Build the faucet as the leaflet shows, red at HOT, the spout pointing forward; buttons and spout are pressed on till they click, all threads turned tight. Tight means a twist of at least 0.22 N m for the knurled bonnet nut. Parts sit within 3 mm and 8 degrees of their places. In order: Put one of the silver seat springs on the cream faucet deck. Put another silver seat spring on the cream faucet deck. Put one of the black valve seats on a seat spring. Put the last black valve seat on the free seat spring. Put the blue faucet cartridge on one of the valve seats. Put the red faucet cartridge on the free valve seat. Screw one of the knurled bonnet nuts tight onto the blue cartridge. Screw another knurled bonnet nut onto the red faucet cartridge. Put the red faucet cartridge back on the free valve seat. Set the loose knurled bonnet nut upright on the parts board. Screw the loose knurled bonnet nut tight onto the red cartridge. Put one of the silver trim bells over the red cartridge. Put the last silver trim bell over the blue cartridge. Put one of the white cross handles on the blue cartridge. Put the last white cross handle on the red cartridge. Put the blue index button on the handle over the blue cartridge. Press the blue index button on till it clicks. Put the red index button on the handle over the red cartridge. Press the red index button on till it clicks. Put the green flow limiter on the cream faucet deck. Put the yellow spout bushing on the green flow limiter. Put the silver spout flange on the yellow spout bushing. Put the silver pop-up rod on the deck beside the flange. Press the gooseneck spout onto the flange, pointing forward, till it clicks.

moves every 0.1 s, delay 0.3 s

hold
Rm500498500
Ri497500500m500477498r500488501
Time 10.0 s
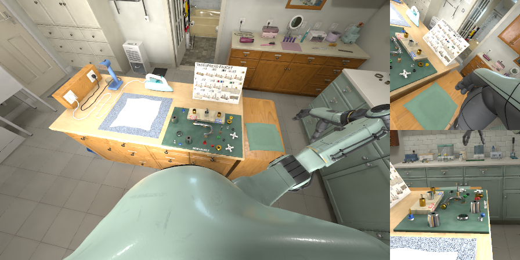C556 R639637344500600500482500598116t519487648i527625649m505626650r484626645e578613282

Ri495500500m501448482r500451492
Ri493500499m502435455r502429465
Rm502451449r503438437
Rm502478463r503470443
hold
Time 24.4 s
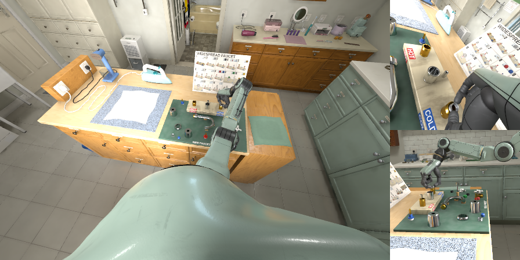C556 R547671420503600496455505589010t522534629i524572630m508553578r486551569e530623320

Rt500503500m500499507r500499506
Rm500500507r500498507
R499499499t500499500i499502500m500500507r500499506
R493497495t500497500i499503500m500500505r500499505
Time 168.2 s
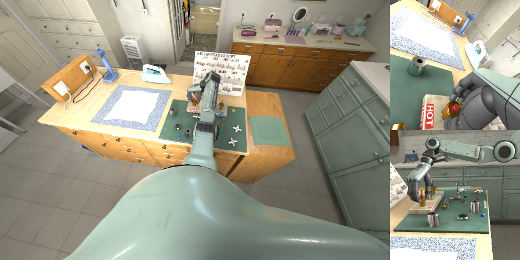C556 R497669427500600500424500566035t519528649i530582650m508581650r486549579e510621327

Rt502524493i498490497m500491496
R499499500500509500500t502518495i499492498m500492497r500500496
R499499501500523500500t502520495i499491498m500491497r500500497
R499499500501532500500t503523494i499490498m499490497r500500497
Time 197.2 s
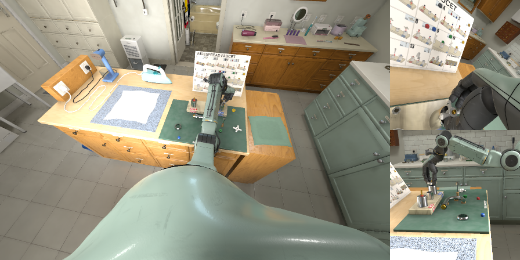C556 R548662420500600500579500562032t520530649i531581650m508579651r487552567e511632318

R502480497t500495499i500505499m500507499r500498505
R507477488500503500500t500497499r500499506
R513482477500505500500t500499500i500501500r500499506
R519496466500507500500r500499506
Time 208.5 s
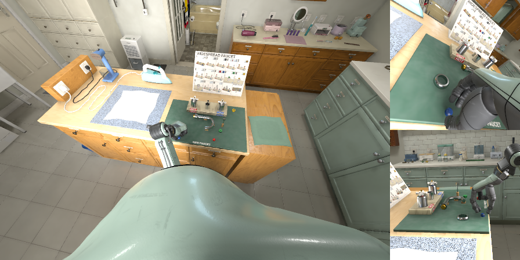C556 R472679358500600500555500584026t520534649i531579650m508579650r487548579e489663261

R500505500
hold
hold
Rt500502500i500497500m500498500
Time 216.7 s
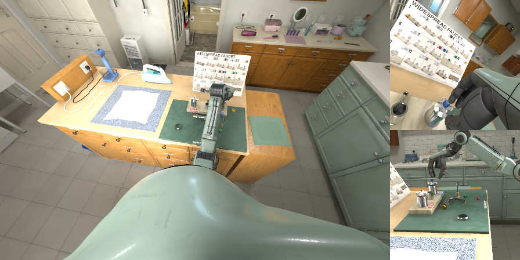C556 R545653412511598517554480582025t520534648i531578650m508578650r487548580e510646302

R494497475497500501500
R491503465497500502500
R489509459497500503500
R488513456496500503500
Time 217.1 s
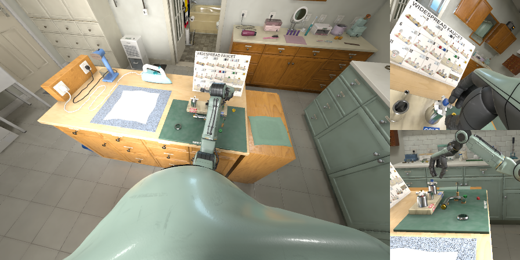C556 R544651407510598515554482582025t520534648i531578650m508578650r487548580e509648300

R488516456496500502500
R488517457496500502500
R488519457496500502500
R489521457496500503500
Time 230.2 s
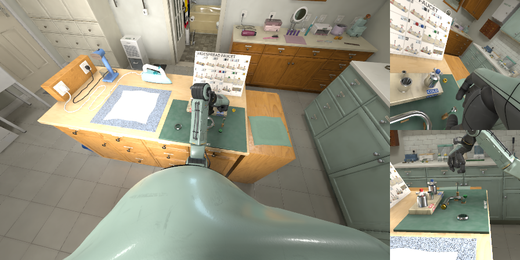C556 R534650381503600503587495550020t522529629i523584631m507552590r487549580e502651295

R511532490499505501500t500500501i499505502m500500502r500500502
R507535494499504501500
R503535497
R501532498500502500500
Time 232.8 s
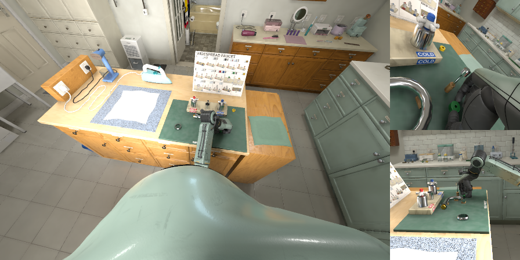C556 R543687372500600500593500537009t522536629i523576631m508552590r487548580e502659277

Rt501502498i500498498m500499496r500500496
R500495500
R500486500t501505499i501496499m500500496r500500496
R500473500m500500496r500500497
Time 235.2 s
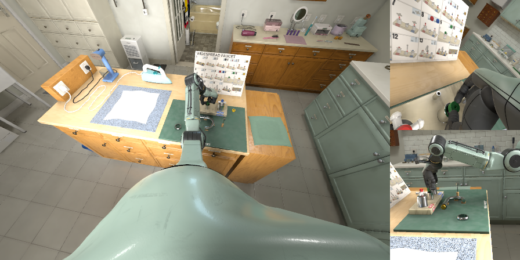C556 R522668420500600500593500537009t522536629i524573630m508555576r487552568e496631321

R501505500498500503500
R501506500
hold
hold
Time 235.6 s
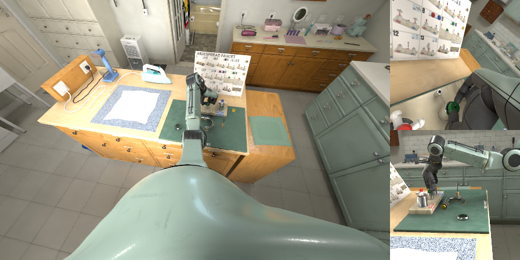C556 R522670419497600497593504537009t522536629i524573630m508555576r487552568e497630322

hold
R500501500t500503499i500498500
Rt500501500i500499500
Rt500499500i500501500
R500502500
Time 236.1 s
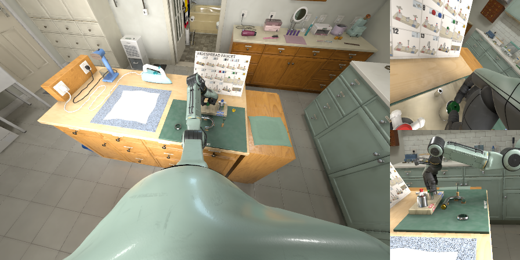C556 R522670419497600497593504537009t522536629i524573630m508555576r487552568e497630322

R500501500t500499499i500502500
R500500500t500498500
R500499500t500498500i499503501
R500498500t500498500i499503501
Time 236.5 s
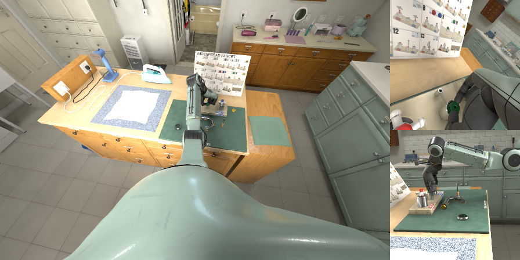C556 R522671419497600497593504537010t522535629i524573630m508555576r487552568e497630322

Rt501500500
Rt500501500i500502500m500499503r500499502
Rt500502500m500498508r500497507
Rm500498509r500497508
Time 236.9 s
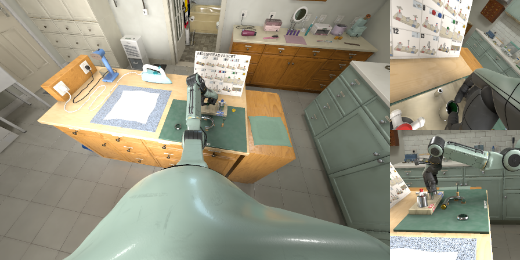C556 R522670419497600497593504537014t522533629i523576631m508555576r487552568e497630322

R500498500t500499500i500502500m500499509r500498508
R503491500t500498500i500503500m500500506r500499505
R508482500500499500500m500500504r500500504
R519475500500498500500r500500502
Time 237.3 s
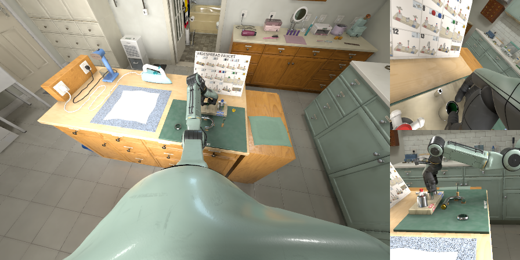C556 R522670419497600497593504537012t522534629i523578630m508552584r487549575e497630322

R531473500500498499500m500500501
R542477499501498499500
R548483499501498499500i499500500
R551491499501498499500
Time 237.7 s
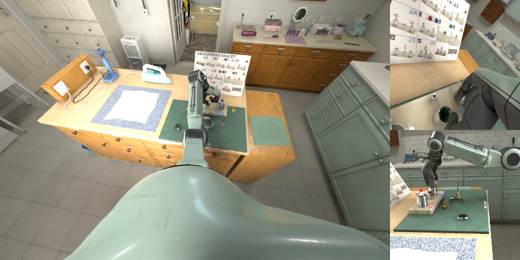C556 R528661419497600497592504538015t522532629i523581630m508552589r487549579e501628323

R552498499501498499500
R550509499501498499500
R546519499501498499500
R539531499
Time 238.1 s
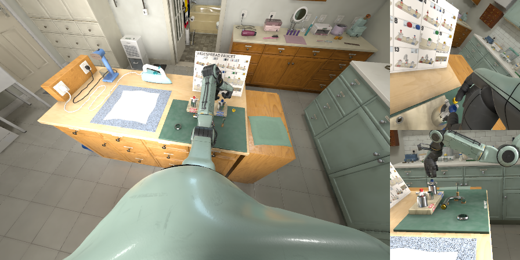C556 R549655419498600498591502541016t522532629i523581630m508552589r487549579e512626323

R531540499501499499500
R520543499
R510541499502499499500
R504532500
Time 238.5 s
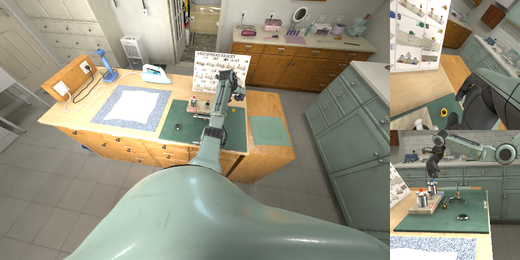C556 R569665419499600498590502544016t522532629i523581630m508552589r487549579e520626321

R500522500
R499512500
R499506499
R499502500
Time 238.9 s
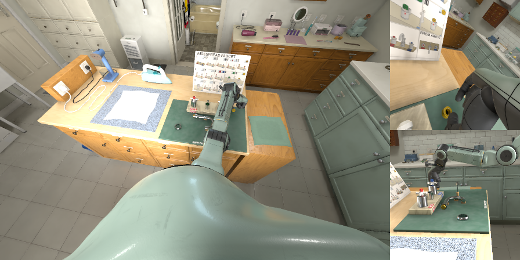C556 R574681419500600500589501545016t522532629i523581630m508552589r487549579e521627320

hold
hold
hold
R500507500
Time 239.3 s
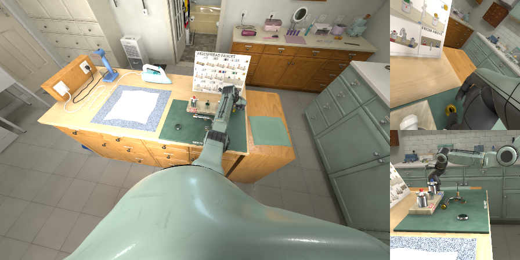C556 R573683419500600500589500545016t522532629i523581630m508552589r487549579e521628319

R500513500
R500510500
hold
hold
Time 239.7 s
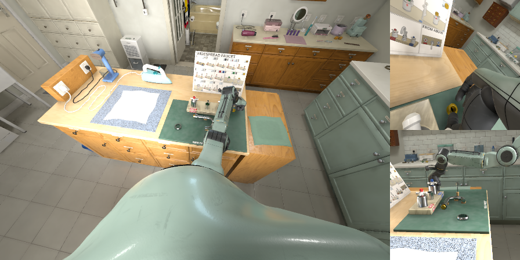C556 R573686419500600500589500545016t522532629i523581630m508552589r487549579e521628319

hold
Rt500504500i500497500
Rt500505500i501495500
hold
Ri501495500
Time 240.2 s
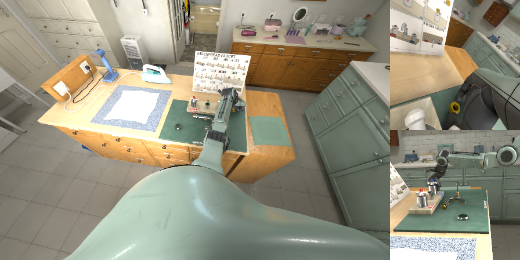C556 R573687419500600500589500545015t522532629i523580631m508552589r487549579e521628319

Rt500497500i500499500
Rt500499499i500498499m500500499r500500499
Rt500502498i500497498m500500496r500500496
hold
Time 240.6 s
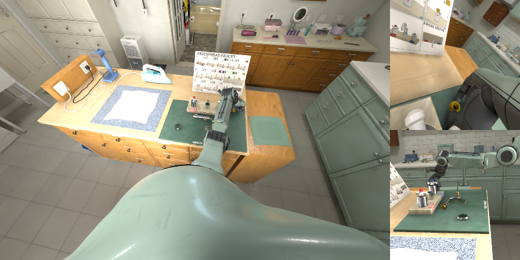C556 R573687419500600500589500545010t522535629i524576631m508552589r487549579e521628319

R500495500t501504499i501496499m500500496r500500496
R500487500i501496499m500500496r500500497
R498476500t500503499m500500496r500500497
R494466500t500504499i500496499m500500496r500501497
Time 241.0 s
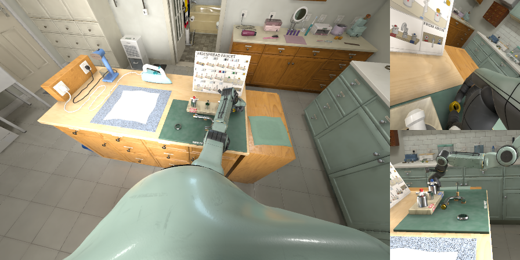C556 R573686419500600500589500545009t522536628i524575630m508552585r487549575e521628319

R489460500m500500496r500501497
R483457500m500500496r500501497
R476459501499500500500
R469463501i501496498m500501497r500501497
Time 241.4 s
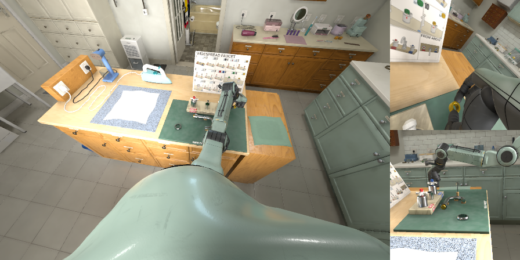C556 R571673419500600501589500545009t522536629i524574630m508552580r487549571e520628319

R462470501
R456478501
R453487501
R451495502
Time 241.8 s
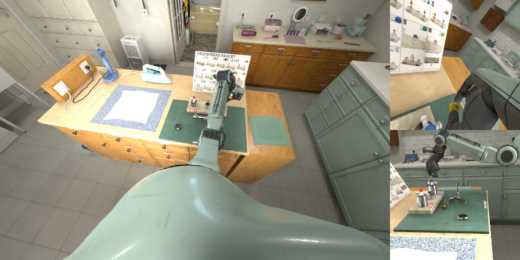C556 R558657419500600501589500545009t522536629i524574630m508553576r487551568e514627322

R451504502
R454513501
R461521500
R470526500
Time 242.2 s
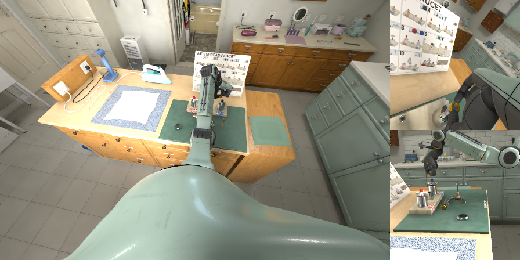C556 R537654419500600500589500545009t522536629i524574630m508553576r487551568e504629322

R481526501
R491521501
R497513500
R500507499
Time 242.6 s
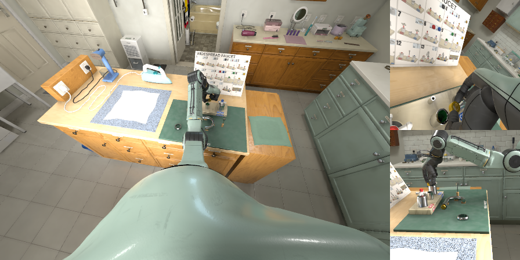C556 R523664420500600500589500545009t522536629i524574630m508553576r487551568e497632320

hold
hold
hold
R499503500
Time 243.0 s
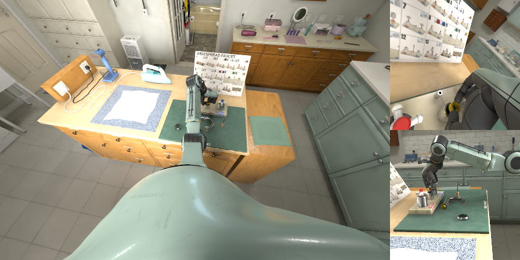C556 R522668420500600500589500545009t522536629i524574630m508553576r487551568e497633319

R499505500
R499505500
R500504500
R500503500
hold
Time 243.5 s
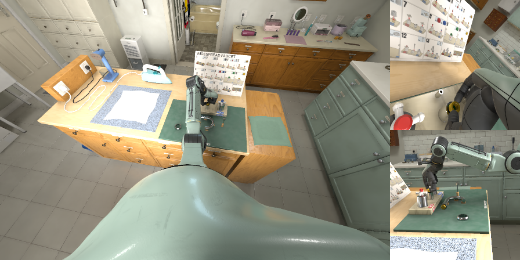C556 R522670420500600500589500545009t522536629i524574630m508553576r487551568e497633319

hold
Rt500503499i500497499r500501500
R500501500t500501500i500499500
Rt500499500i500501500r500499500
Rr500499500
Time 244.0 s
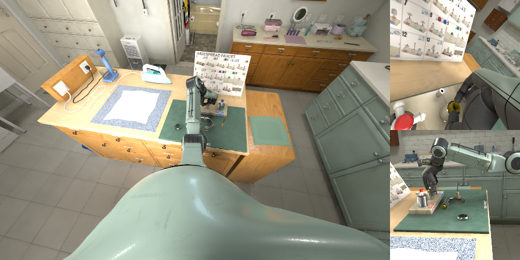C556 R522671420500600500589500545009t522536629i524574630m508553576r487551568e497633318

Rt500499500i500501500
R500500500t500499500i500501500
R500498500t500498500i500502500
hold
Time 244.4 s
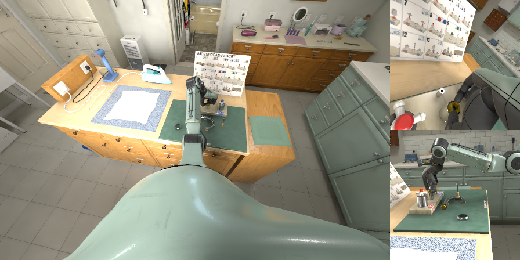C556 R522671420500600500589500545011t522535629i524575630m508553576r487550568e497633318

R500498500
Rt500501500i500501500m500499506r500499505
Rm500498509r500498507
Rm500498509r500497508
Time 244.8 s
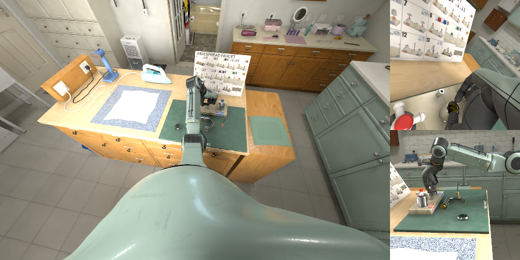C556 R522670420500600500589500545013t522533629i524577630m508553576r487550568e497633318

R499499499t500499500i499503501m500500508r500499507
R495496496500499500500t500495500i499506501m500501505r500500505
R488492491500497500500t500491501i498509500
R478493484500496500500t499490502i498511501
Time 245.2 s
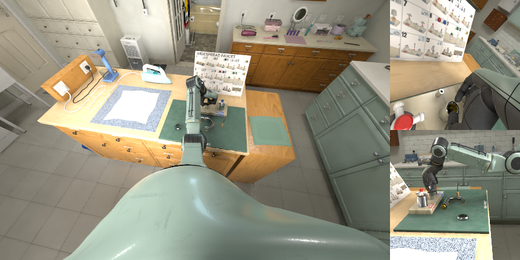C556 R522670419500600500589500545012t522534629i524578630m508551586r487547576e497633318

R470498478500496500500t499491504i498509504m500500501r500500501
R464503474500496500500
R462505472499496500500t499497502
R461507471499496500500
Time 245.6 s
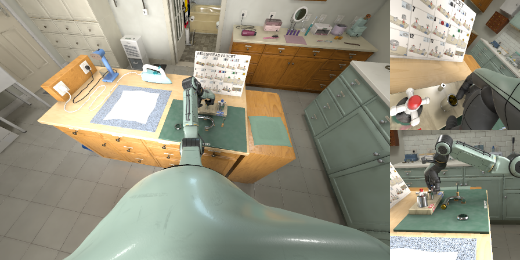C556 R513667413500600500587500549029t522523631i522590632m508552589r487548579e493639313

R461509471499497500500
R461511471499497500500
R461511472499496500500
R461513472499496500500
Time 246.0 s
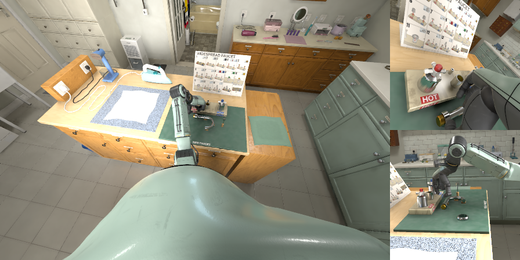C556 R496670400500600500584500554033t521520633i521592635m508552589r487548580e486647302

R463514472500496501500
R467514475500496501500
R472513479499496500500
R480511486499497500500
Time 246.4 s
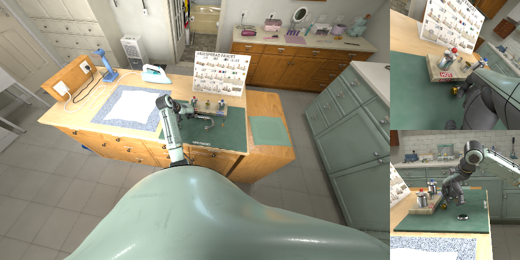C556 R479676388500600501581499559033t521520633i521592635m508552589r487548580e482653291

R488510492499498501500
R495507496
R499505499
hold
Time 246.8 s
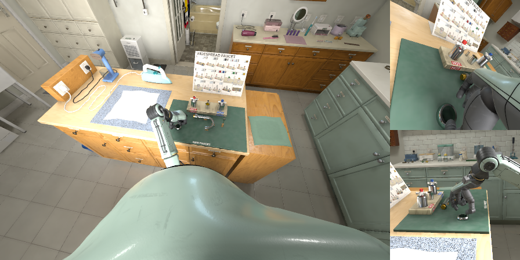C556 R470681381500600500578500563033t521520633i521592635m508552589r487548580e480655285

hold
hold
R500505500
R500511500
R500512500
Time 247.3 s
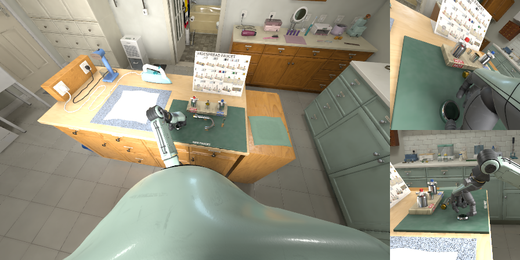C556 R470682381500600500578500563033t521520633i521592635m508552589r487548580e480655284

R500510500
R500506500
Ri500501500
hold
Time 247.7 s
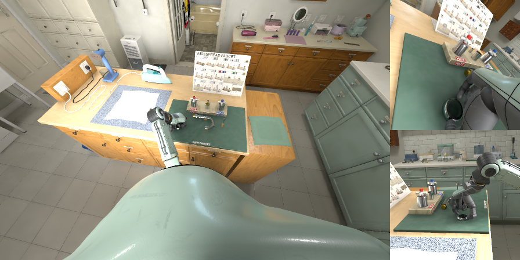C556 R470686381500600499578500563033t521520633i521592635m508552589r487548580e480656283

hold
R500504500t501504496i501497497
Rt501505496i501495497
R500504500
R499503500t500498501i500499500
